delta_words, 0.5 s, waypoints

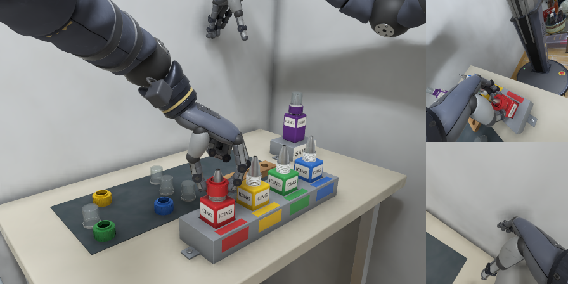R 35 60 957, 0 100 0, -70 0 72, 96, tips 15 -12 123, 21 106 124, 4 106 125, -13 107 122, -28 104 102. L 9 266 537, 0 100 0, -99 0 -13, 30, tips 14 -23 124, 24 -68 125, 6 -68 125, -10 -43 56, -22 -41 51. Camera 374, 0 34 94, 100 0 0

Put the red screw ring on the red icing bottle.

R right 0 L left 1 away 1 cw 57 close 15t500482496i499507498m500511496r500500500l501501501
